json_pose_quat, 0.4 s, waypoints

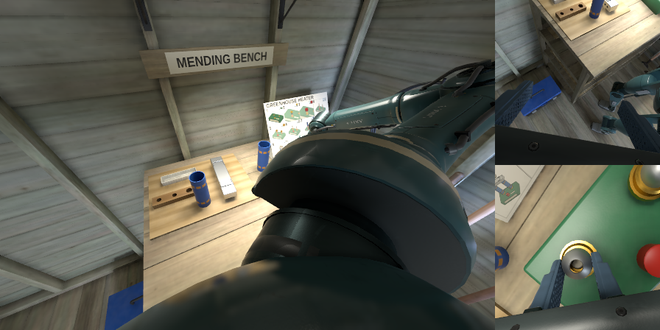R 157 -668 130, 9 -30 -95, -96 -28 0, 35. L 377 246 345, 16 -67 -73, -98 -20 -2, 110. Base. Head -57 41. Camera 75 -71 577, 41 -63 -66, -84 -54 0
{"right": {"position": [0.157, -0.668, 0.130], "rotation": [0.096, 0.790, -0.592, 0.128], "gripper": 0.035}, "left": {"position": [0.377, 0.246, 0.345], "rotation": [0.225, 0.718, -0.590, 0.294], "gripper": 0.110}, "base": [0.000, 0.000, 0.000], "head": [-0.997, 0.720]}

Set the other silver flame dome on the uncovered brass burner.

{"right": {"position": [0.158, -0.667, 0.119], "gripper": 0.025}, "left": {"position": [0.377, 0.245, 0.345], "rotation": [0.226, 0.718, -0.590, 0.293]}, "base": [0.000, -0.001, 0.000]}
